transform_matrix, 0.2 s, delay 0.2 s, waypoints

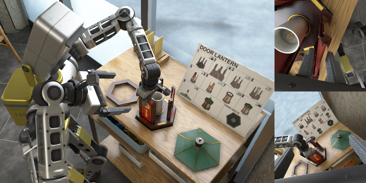R 322 -167 547, 73 49 -48, 43 -87 -24, 110. L 401 128 163, -9 8 -99, -66 -75 0, 24. Base. Camera 410 -696 1133, -4 67 -74, 100 5 -1
right matrix: 0.536 0.429 0.728 0.322 0.033 -0.872 0.489 -0.167 0.844 -0.238 -0.481 0.547; gripper: 0.110
left matrix: 0.744 -0.662 -0.090 0.401 -0.657 -0.749 0.084 0.128 -0.123 -0.003 -0.992 0.163; gripper: 0.024
base: 0.000 0.000 0.000

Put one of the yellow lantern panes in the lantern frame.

left matrix: 0.798 -0.602 -0.019 0.400 -0.600 -0.797 0.066 0.158 -0.055 -0.041 -0.998 0.203
